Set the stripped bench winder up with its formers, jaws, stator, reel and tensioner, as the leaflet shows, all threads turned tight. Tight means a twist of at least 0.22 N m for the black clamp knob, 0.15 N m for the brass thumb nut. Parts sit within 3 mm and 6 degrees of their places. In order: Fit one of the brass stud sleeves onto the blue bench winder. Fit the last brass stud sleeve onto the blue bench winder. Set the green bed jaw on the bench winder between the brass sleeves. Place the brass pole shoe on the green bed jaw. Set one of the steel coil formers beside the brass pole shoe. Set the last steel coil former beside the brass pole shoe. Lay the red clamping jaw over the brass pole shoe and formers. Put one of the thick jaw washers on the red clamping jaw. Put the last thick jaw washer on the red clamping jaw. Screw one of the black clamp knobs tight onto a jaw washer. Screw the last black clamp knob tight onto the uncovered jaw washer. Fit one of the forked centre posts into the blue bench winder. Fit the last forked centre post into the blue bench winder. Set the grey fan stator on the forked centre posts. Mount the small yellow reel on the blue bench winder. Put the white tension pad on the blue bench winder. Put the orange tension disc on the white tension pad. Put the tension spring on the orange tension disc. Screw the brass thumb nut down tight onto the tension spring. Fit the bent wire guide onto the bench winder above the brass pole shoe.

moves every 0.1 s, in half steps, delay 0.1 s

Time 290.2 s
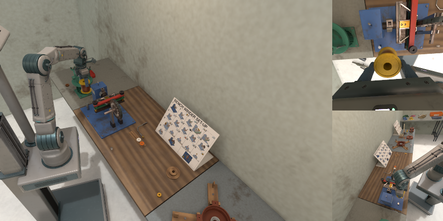C543 R377728551500600499564499423070e361643469

R480608526501504501500
R494612509
R500602500
R504580496
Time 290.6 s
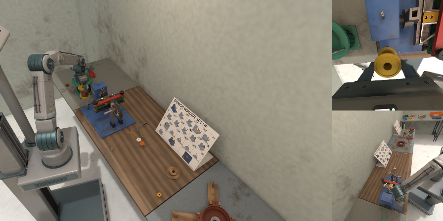C543 R371750559499600499562500422070e357651482

R504554496
R503526497
hold
hold
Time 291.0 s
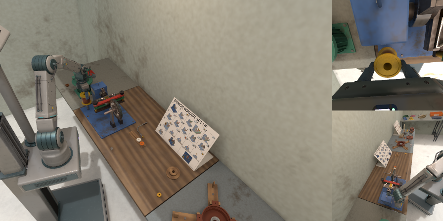C543 R372763559499600499562500422070e357655488

hold
hold
hold
R503494500
hold
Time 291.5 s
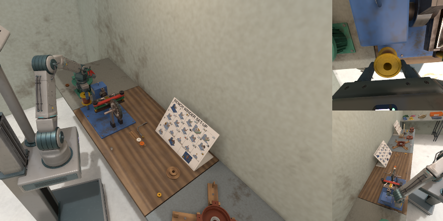C543 R372763559499600499562500422070e357655488

R501496499
hold
hold
R500500500501500499500
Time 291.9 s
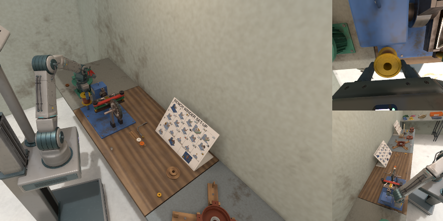C543 R372764559499600499562500422070e358655488

R500504500
R499506499
R499504499
R500506497
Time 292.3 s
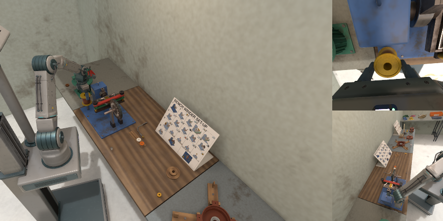C543 R372765559500600500562500422070e357656489

R500506497
hold
R500496500
hold
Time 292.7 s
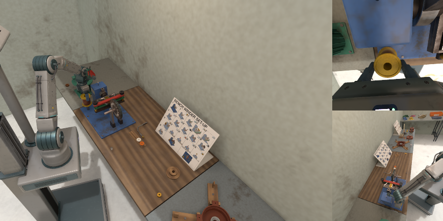C543 R372767559500600500562500422070e357656489

hold
R500510500
R500524500e492514514
R500532497
R500532497
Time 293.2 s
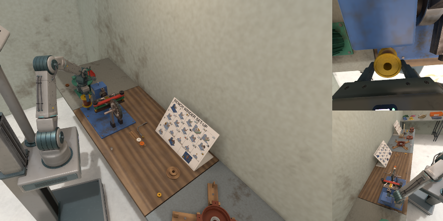C543 R372770559500600500562500422070e357658491

R500534497
R500534500
R500530500
R500522497
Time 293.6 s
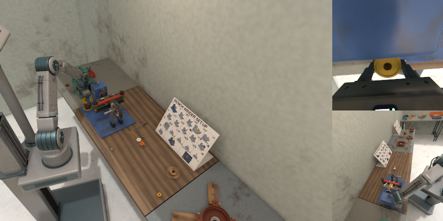C543 R372779559500600500562500422070e356661495

R500510497
hold
hold
R500502500500500500510
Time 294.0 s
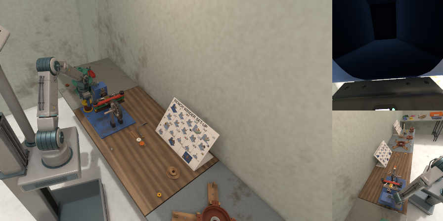C543 R372782559500600500562500422070e356663497

hold
hold
hold
R500486497
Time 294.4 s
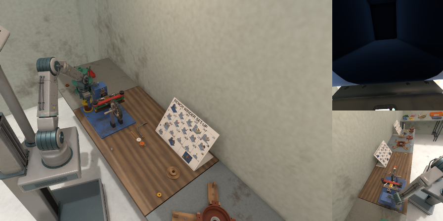C543 R372782559500600500562500422080e356663497

R500460497
R500438497
R501426496
R507432476500500500465
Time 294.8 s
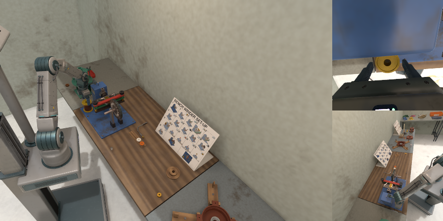C543 R372775559500600500562500422080e357660493

R516448443
R523468411
R530484389
R538496381
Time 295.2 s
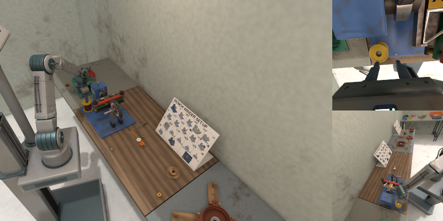C543 R375764548500600500562500422045e359650481

R547500381
R560500388
R575498397497496500500
R587496409497484500500e529482453
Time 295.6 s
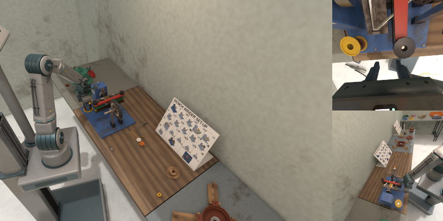C543 R385763523500600501562501422045e365641465

R597494418499468499500e531488463
R602494427500452500500e535492470
R610494434500442500500
R614496441499436499500
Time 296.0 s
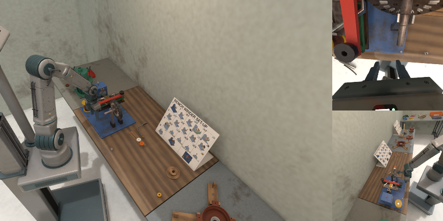C543 R405762505500600500578500437045e372638457

R617502446499432499500
R620510455499428499500
R621518462500428500500
R620528472500428500500
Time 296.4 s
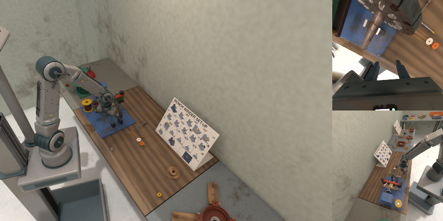C543 R430763494500600500598500481045e383640457

R619538479501428499500
R619546487501432499500
R616552493501436499500
R607556499500446500500e592558523
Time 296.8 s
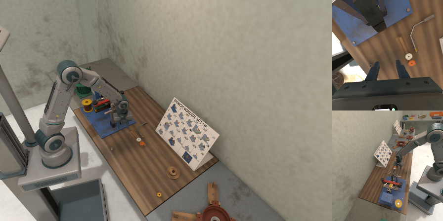C543 R455770489499600500595501532045e402647462

R596554502500456497500
R574550502500470497500
R544544501
R518532501
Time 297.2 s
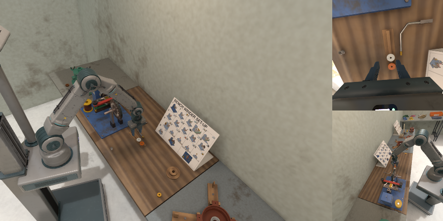C543 R476782489500600500579501561045e420659466

R506516503
hold
hold
hold
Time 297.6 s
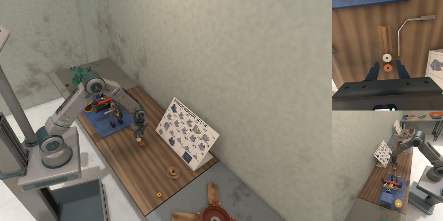C543 R478786489500600500579500562045e423663467

hold
R499514499
R499530499
R499540499
R499538499
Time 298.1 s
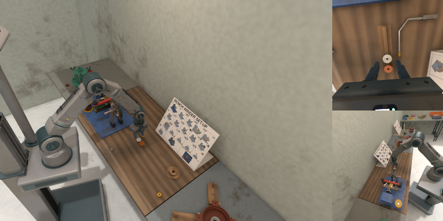C543 R478789489500600500579500562045e424664468

R496534499
R497526500
R500516500
hold
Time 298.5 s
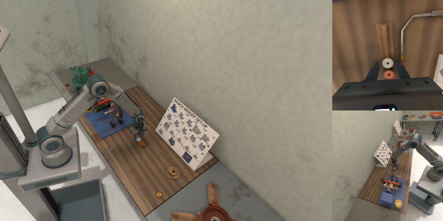C543 R477796489500600500579500562045e428668469

hold
R500500500500498500460
R500500500500498500460
R500500500500500500469
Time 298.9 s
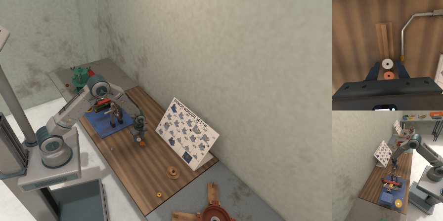C543 R478797489500600500578500562031e428669469

hold
hold
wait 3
R499474499
R499446499
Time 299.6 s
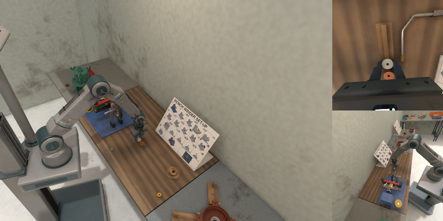C543 R478796489500600500578500562030e427668469

R492418500
R479408502e445444482
R451406505e428436482
R421414509500504500500e414434480
